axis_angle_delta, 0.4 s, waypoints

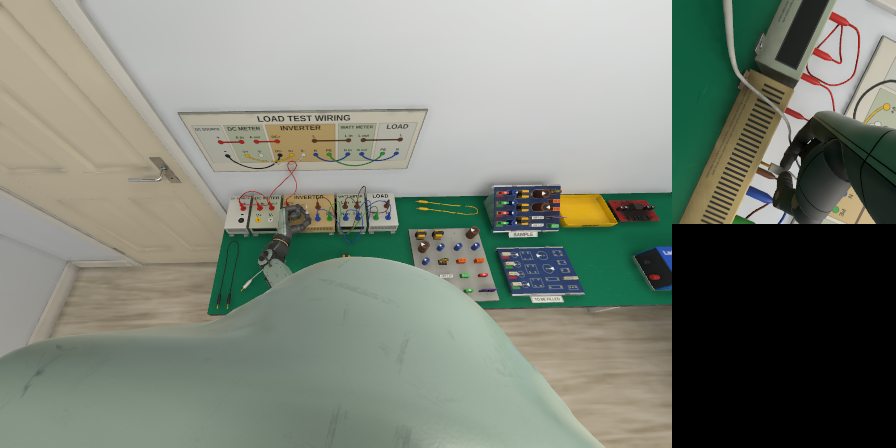R 592 269 94, 76 -61 -21, 64 77 7, 0, tips 20 43 130, 25 65 133, 8 55 75, -14 52 67. Base. Head 15 61. Camera 93 17 1002, 46 12 -88, 26 -97 0

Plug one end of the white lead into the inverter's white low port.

position: 0.1 0.0 -0.6; gripper: 0.0; thumb: 0.4 1.3 -0.7; index: 0.3 -1.3 -0.9; middle: 0.0 0.0 0.0; ring: 0.0 0.0 0.0
base: 0.0 0.0 0.0
head: 0.1 0.0
